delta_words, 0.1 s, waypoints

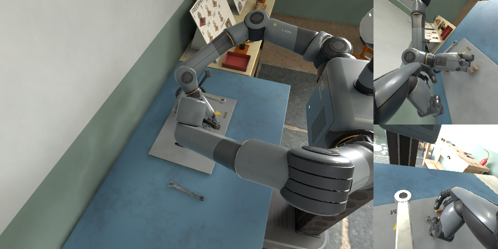R 71 798 639, 17 97 15, 43 6 -90, 9, tips 18 28 108, 26 64 109, 6 44 75, -13 40 67. L -33 671 551, -32 94 11, -14 7 -99, 17, tips 17 -23 107, 26 -70 109, 6 -44 75, -13 -40 66. Camera 1682, -2 79 61, 100 3 0

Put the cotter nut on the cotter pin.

R right 2 down 8 away 2 tipaway 0 open 1t500499499i500500500m500500500r500500499 L away 1 tipaway 0 open 1t500500500i500500500m500500499r500500500
